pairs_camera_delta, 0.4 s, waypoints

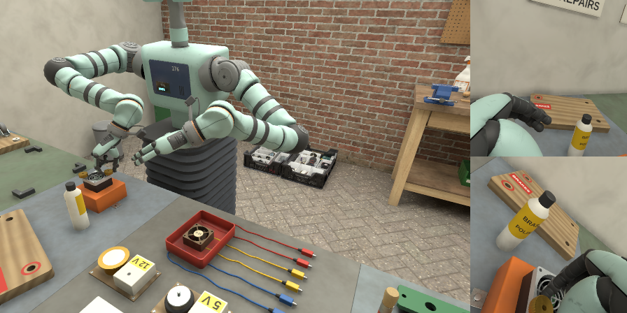R -388 46 868, -2 89 46, -79 26 -55, 13, tips 9 21 104, 12 55 105, 6 37 53. L -220 -9 725, -72 31 61, 49 -39 78, 73, tips 13 4 105, 18 -82 106, 4 -82 105. Base. Camera 544, 3 -89 -45

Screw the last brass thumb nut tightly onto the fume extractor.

R: position x=-1 y=+1 z=+0 rotation rx=+1.5 ry=-43.0 rz=-22.0 grip=+4 thumb thumb_x=+1 thumb_y=-3 thumb_z=+0 index index_x=+0 index_y=+3 index_z=+0 middle middle_x=+0 middle_y=+0 middle_z=+0 | L: position x=-2 y=-1 z=+0 rotation rx=-0.1 ry=+0.1 rz=-0.1 thumb thumb_x=+0 thumb_y=+0 thumb_z=+0 index index_x=+0 index_y=-1 index_z=+0 middle middle_x=+0 middle_y=+0 middle_z=+0 | base forward=+0 left=+0 turn_left=+0.0
